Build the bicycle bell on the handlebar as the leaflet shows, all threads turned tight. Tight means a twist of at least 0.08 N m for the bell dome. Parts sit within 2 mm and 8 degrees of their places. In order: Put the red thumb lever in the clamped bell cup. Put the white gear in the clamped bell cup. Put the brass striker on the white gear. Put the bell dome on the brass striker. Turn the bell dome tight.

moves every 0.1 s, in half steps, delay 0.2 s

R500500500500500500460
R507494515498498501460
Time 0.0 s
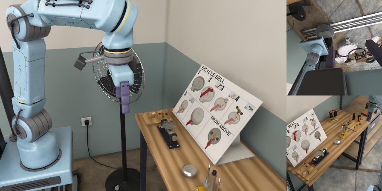C528 R484575381501600500527500404072e415535423

R520482540498498504460
R532490566496496508465
R540516583494494509500
R542536589494494509500
R541544587496496511500
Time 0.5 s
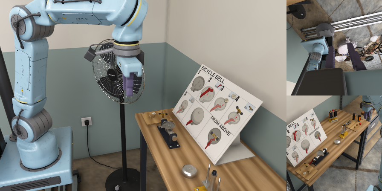C528 R489574392497600498529499404025e417535424

R540552585497496510500
R540556585496494508500
R537556582496494508500
R540560583496494511500
R539564581497496510500
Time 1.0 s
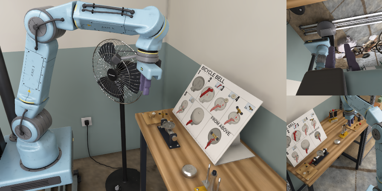C528 R500587415488599493534498406024e425537429

R538564579496496508500
R535564576496494508500
R535566576496494508500
R535568576496496508500
R535570576499496508500
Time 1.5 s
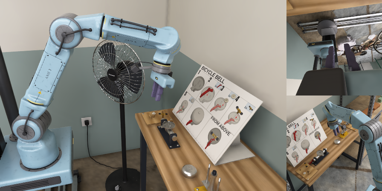C528 R511604436480597489539497408024e439543436

R536572573499496508500
R533572570498496507500
R535576572496496508500
R532574569496496508500
R531578567498496507500
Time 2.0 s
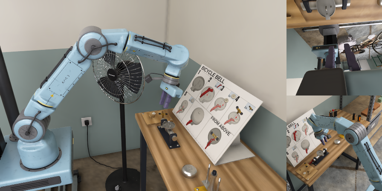C528 R521624456472595485542498409024e456555445

R530580563498496507500
R529582558498498507500
R526588553499498506500
R519580541501498504500
R513566530500498503500
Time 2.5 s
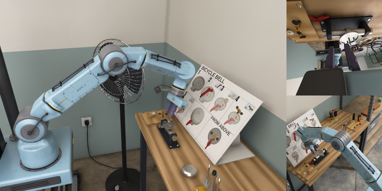C528 R529646474466592481545499411024e472574456

R509540518
R505516506500500500500
hold
hold
R500500500
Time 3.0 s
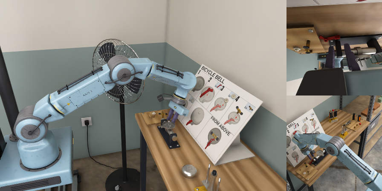C528 R532658480464591481546500411024e478587462

R498508501496500505500
R498516501496500511500
R498522501496500511500
R498522497494500509500
R496522498
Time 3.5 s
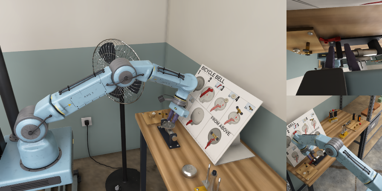C528 R532660480460589479546500411024e479590463

R498520497
R498510494
R502504496
hold
hold
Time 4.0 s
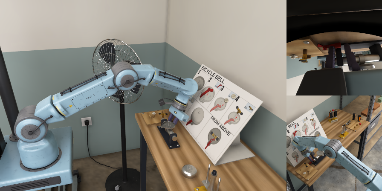C528 R531664479457587477546500411024e481594464

R499500498500500500485
hold
hold
hold
hold
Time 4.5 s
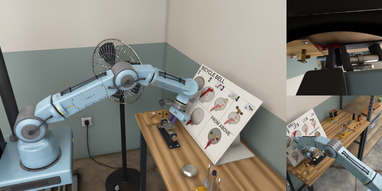C528 R531664478457587477546500411015e481594463

hold
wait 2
R500476503
R500450503
R501434502
R502434499
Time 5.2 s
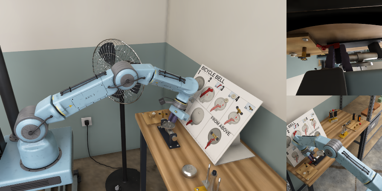C528 R531661479457587477546500411014e481593463

R502432499
R499432498500504500500
R494438492497520492500
R488446484492538483500
R483462475489556476500e456428488
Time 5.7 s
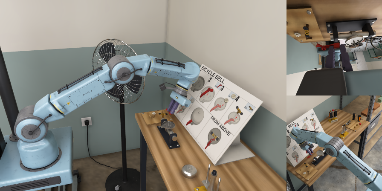C528 R531643478457588478544499410014e478587463

R483480471488568471500e448426494
R480492470490576470500
R477496467493582470500
R479504466495586474500
R480508467497586477500
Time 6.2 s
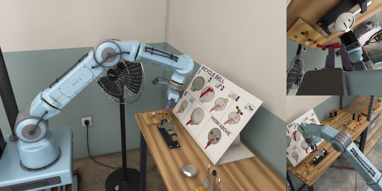C528 R526636471471595492484487402014e466569460

R480516467500588480500
R479520469504586482500
R480524470506582485500
R481526472509574488500
R488530481507548492500
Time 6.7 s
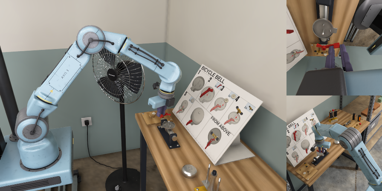C528 R521640462491599509416497446014e453555457

R497530492503518498500
R500522497
R500508500500500500500
R500500500
hold
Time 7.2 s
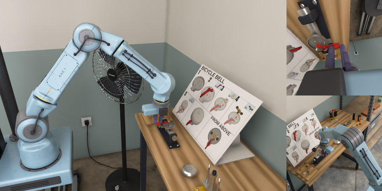C528 R519647459498599514404502473014e450553456

hold
R500504500
R503510500
R503512500
R502510499
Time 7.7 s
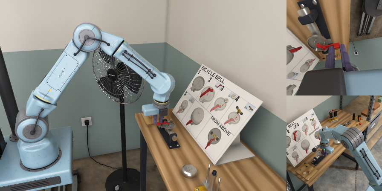C528 R519647459498599514404502473014e451553456

R500508500
R500508500
hold
hold
hold
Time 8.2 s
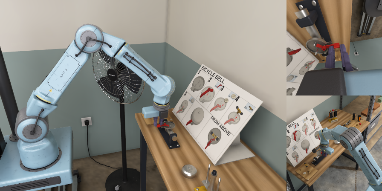C528 R519650459498599514404502473014e452554456

R500504500
R500506500
R500508500
R500506500
hold
hold
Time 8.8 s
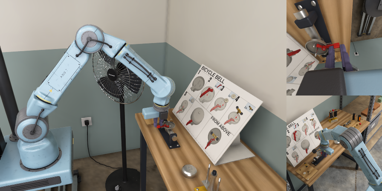C528 R519651459498599514404502473014e453555456

R500502500498500501510
hold
hold
hold
R501502502
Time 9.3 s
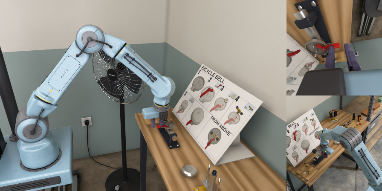C528 R519651459498599514404502473024e453555457

R503502500
R504490505500500500495
R503470510
R500468533499496498500
R496492564496490498500
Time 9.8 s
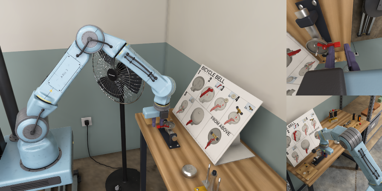C528 R520649460498599514404502473020e453555457

R495516589493486498500
R494522595490486497500
R493522593490486497500
R494522595493484498500
R494522595493484498500
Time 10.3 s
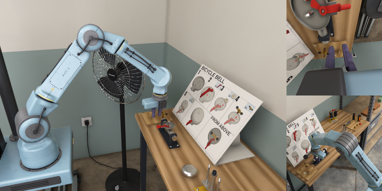C528 R518649479499600508407502463019e450556466

R495522592493486498500
R495518579493488498500
R497514562494490499500
R496508541
R498504517
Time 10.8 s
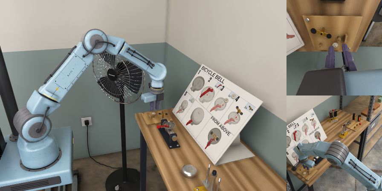C528 R517655503500600501413500451019e450563481

R500500503500500500500
hold
hold
R500518500
R501538502
R500540500
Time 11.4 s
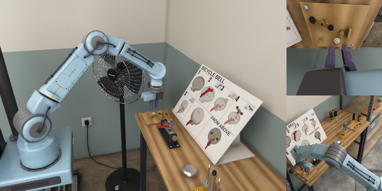C528 R517656507500600500414500450019e450566484

R497528500
R496516498
hold
R499500498
R499498498499498498488
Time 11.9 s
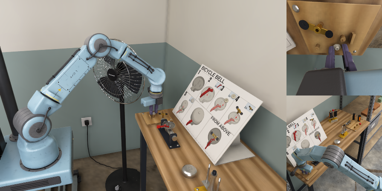C528 R517664507500600500414500450019e452569486

R500500500
R500500500500500500500
R500500500
hold
hold
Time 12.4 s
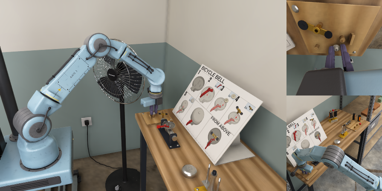C528 R516664506500600499414500449015e451569486

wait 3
R500498500500500500510
R501498502500500500504
R504494502
R504474502
R501452502
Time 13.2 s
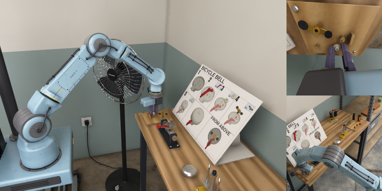C528 R517663507500600500414500449023e451569486

R498444501
R500450500
R500470500
R499490498502500499500
R500500500
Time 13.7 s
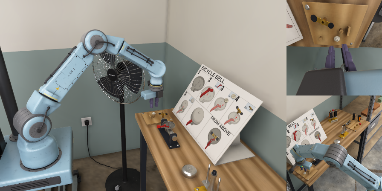C528 R517652507500600500414500449019e448564484

hold
R500504500
R500520500
R500536500500500503500
R500546500
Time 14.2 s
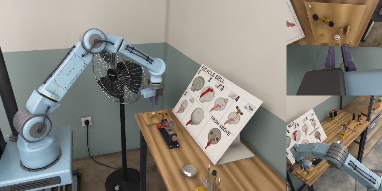C528 R517651507501600500414501449019e448564483

R498542501
R497534500
R497528500
R497514500
R496504498
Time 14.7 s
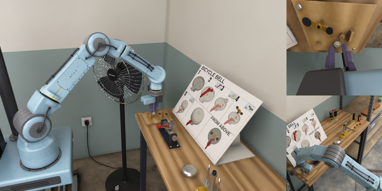C528 R517662507499600500414500449019e451568485

hold
hold
R500500500500502500488
hold
hold
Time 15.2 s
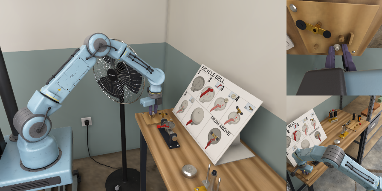C528 R516664507500600500414500449019e451568485

hold
hold
hold
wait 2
R502472499
R504444495
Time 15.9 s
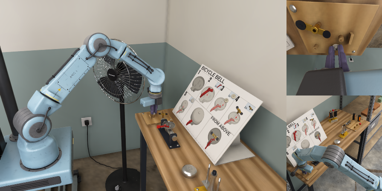C528 R516664507500600500413500450009e451568485

R507420480500498500500
R512412463
R519414445500498500500
R524424432500496500500
R527438419498496501500
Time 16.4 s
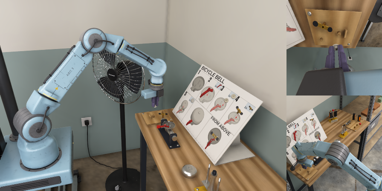C528 R517648502499600500414500449009e448562480

R529450413500496500500
R531468409500494500500
R532482403500494500500
R532504403500496500500
R529526410500496500500
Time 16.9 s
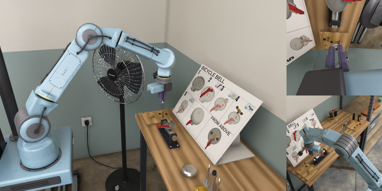C528 R524632480500600500416500446009e449556468

R523552427
R514564452500498500500
R506556475
R504538492
R500518500
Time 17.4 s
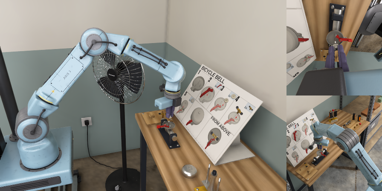C528 R531641459499600500418500443009e456559459

hold
hold
hold
R500500500
R502502499
R502504499
